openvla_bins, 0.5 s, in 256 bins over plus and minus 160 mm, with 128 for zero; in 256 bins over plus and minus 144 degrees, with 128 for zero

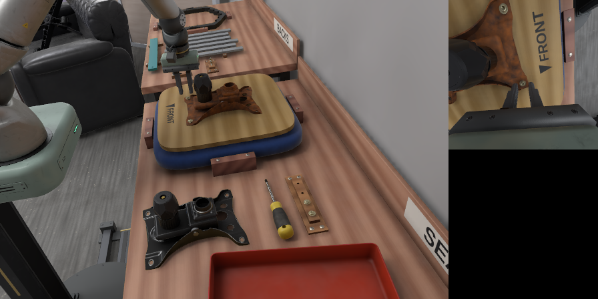R -124 -194 1170, 11 81 58, -99 9 7, 22. Base. Camera 624, -11 -81 -58

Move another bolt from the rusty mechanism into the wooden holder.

129 138 136 128 128 128 51 128 128 128
